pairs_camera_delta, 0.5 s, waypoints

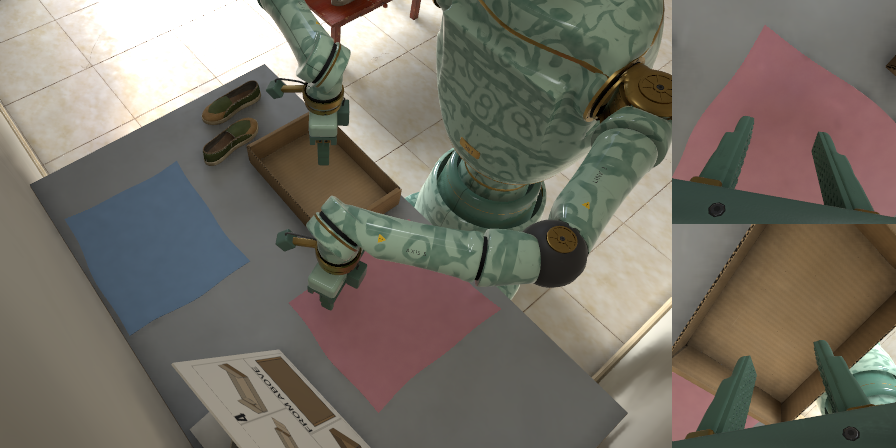R -23 -147 1020, -1 51 86, 0 -86 51, 50. L 0 113 928, -2 52 86, 48 -75 46, 50. Base. Camera 926, 2 -52 -85

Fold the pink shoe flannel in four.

R: position x=+108 y=+102 z=-29 rotation rx=-0.5 ry=-10.4 rz=-17.5 | L: position x=+16 y=+24 z=-7 rotation rx=+0.4 ry=-16.7 rz=-27.8 | base forward=+0 left=+0 turn_left=+0.0
